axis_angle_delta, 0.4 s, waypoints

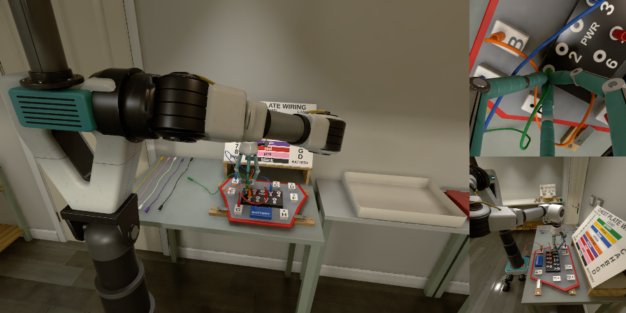R 532 -290 937, 1 0 -100, -100 0 -1, 3, tips 0 -7 200, 6 4 200, -7 4 200. Base. Camera -415 -365 1549, 88 12 -46, 14 -99 2

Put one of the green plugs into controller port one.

position: -0.3 -0.2 -1.2; rotation: -0.30 0.91 0.29 0.5; gripper: 0.0; thumb: 0.0 0.0 -0.1; index: -0.4 -0.2 -0.1; middle: 0.5 -0.4 -0.2
base: 0.0 0.0 0.0
